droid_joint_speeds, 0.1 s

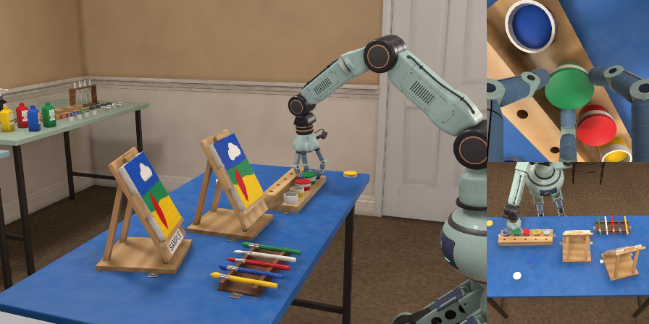R joints 32 34 83 -3 55 -135, 440 -322 59, -10 -10 -99, -26 96 -7, 47, tips 0 -30 146, 28 16 146, -28 17 146. Torso joints 177. Base. Camera 427 1634 608, 12 -96 -25, -99 -12 -1

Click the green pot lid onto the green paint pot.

[0.16, -0.02, 0.09, 0.50, -0.13, -0.47, 0.77, 0.000, -0.017, 0.004, 0.011, 0.015, -0.001, -0.017, -0.002, -0.002, 0.000, 0.000, 0.000, 0.00]
